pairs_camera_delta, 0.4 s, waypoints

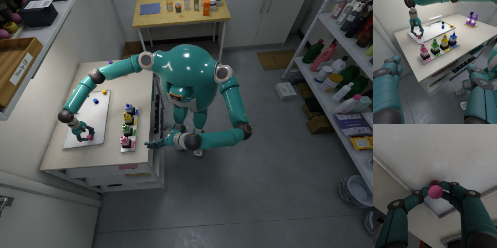R -642 83 1145, 5 53 85, 45 -77 45, 20, tips 0 -19 145, 12 17 146, -12 18 146. L -148 53 887, -75 -10 66, 53 -70 49, 126, tips 0 75 145, 12 -74 147, -12 -74 147. Base. Camera 1874, -5 -52 -85

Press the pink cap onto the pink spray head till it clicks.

R: position x=+5 y=-8 z=-15 grip=-15 thumb thumb_x=+0 thumb_y=+20 thumb_z=-8 index index_x=+0 index_y=-15 index_z=-6 middle middle_x=+0 middle_y=-17 middle_z=-6 | L: position x=-1 y=+0 z=+0 rotation rx=+0.1 ry=+0.0 rz=-0.6 | base forward=+0 left=+0 turn_left=+0.0
